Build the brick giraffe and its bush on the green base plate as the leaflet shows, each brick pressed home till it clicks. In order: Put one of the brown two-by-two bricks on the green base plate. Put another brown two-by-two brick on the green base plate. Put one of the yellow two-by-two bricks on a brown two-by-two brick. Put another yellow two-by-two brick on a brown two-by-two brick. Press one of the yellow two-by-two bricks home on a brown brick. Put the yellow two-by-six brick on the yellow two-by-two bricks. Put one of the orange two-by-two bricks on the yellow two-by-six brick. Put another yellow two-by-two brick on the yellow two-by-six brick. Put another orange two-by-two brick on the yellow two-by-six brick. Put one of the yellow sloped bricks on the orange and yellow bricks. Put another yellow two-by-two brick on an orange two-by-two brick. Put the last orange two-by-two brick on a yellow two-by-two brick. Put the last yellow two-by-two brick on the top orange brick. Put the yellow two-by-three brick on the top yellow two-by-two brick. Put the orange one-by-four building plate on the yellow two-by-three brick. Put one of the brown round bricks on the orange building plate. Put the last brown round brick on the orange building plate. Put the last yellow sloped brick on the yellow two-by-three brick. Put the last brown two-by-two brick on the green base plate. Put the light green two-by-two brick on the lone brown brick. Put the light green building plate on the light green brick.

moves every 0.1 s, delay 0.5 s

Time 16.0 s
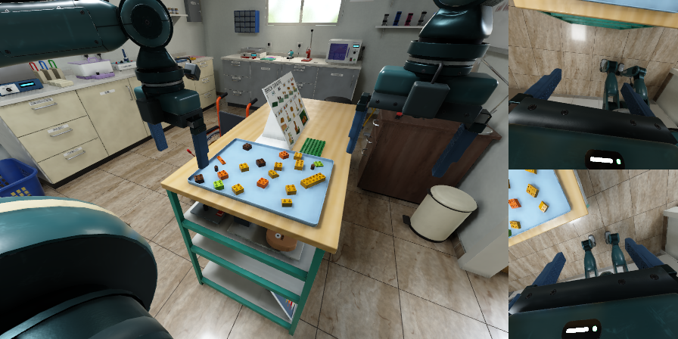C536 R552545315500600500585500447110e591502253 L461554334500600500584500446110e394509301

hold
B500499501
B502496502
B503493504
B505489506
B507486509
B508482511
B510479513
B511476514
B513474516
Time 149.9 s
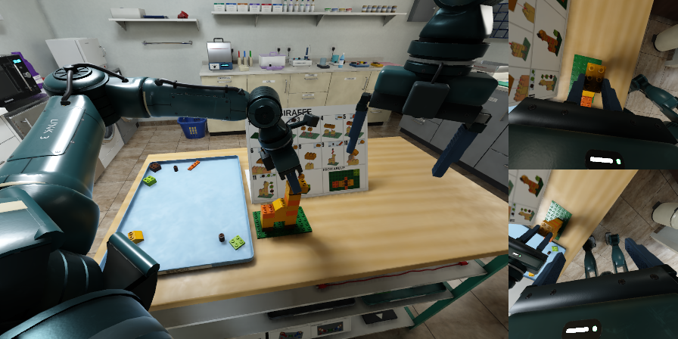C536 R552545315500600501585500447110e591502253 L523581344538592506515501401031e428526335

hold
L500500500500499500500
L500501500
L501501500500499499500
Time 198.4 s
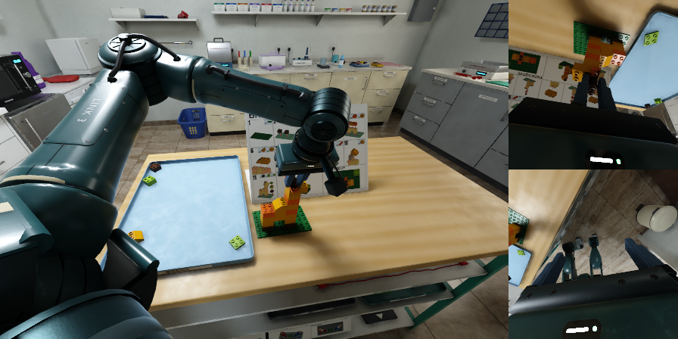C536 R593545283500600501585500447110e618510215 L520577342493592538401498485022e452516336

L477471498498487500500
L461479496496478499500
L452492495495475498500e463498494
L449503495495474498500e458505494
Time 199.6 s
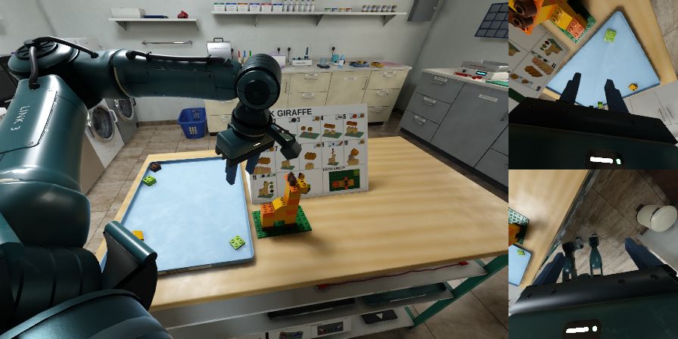C536 R593545283500600501585500447110e618510215 L486570338481596519429499429045e425517331

L455521495499474496500
L456522496499474495500
L456522496500475495500e473537452
L456522496501475495500e478534449
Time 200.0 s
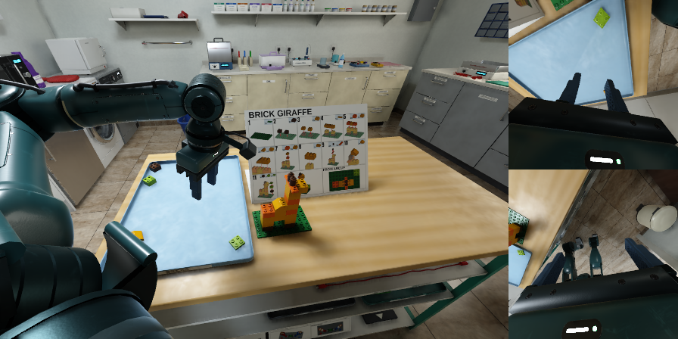C536 R593545283500600501585500447110e618510215 L466579335483598507462499408045e404529322

L457524496501474495500e481521447
L457524497501474496500e485509449
L459523498502475496500
L462523498503478497500
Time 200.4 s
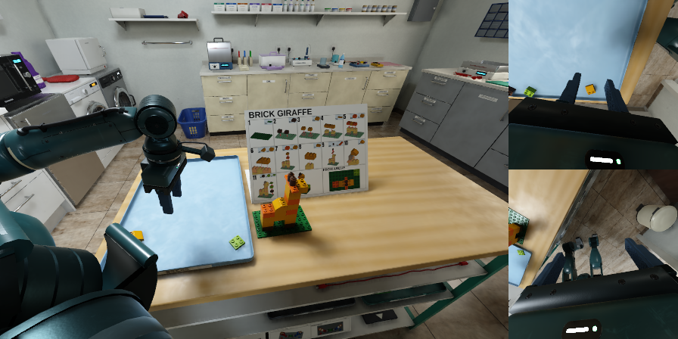C536 R593545283500600501585500447110e618510215 L446588333489599499500499400045e387544304

L471521498502486498500
L482517499501493499500
L491509500
L497503500
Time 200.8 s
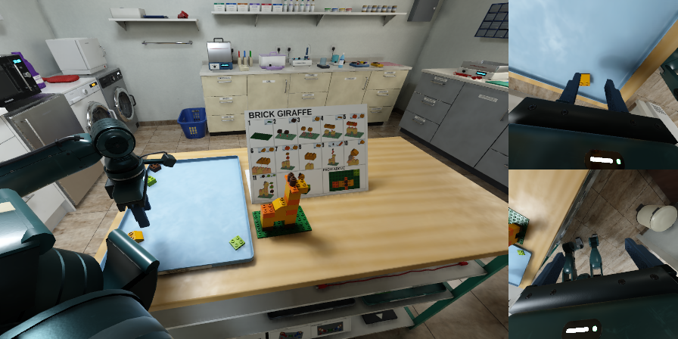C536 R593545283500600501585500447110e618510215 L427599331497600498538499408045e378555281

hold
hold
L501509499e501504500
L501517498
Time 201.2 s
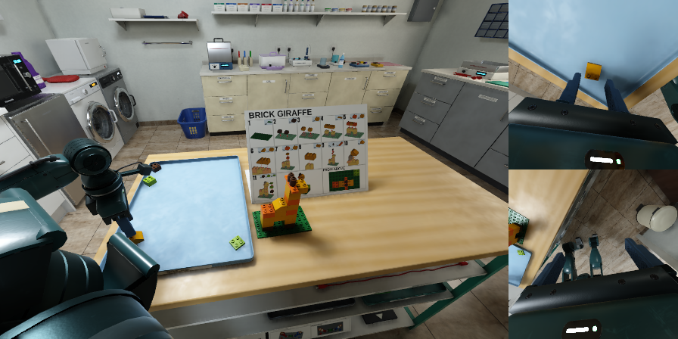C536 R593545283500600501585500447110e618510215 L416608330500600500555500417045e377558267

L500520499
L500519500
L500514500
L500507500
L500503500
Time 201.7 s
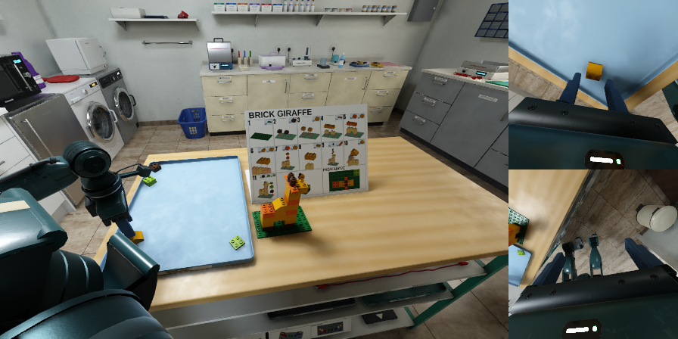C536 R593545283500600501585500447110e618510215 L416609330500600500555500417045e377558267

hold
hold
L500499500500500500460
L500499500500500500460
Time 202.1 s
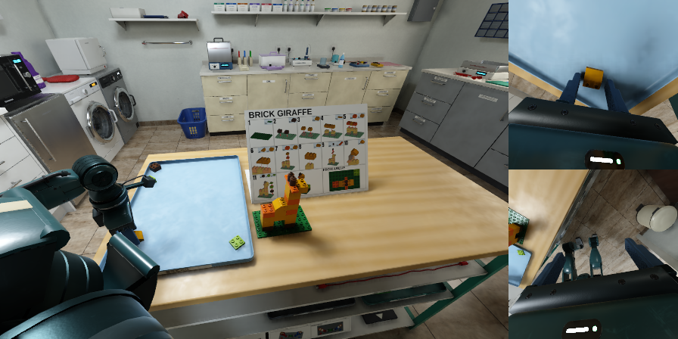C536 R593545283500600501585500447110e618510215 L416617330500600500555500417045e377558266

L500500500500500500460
hold
hold
hold
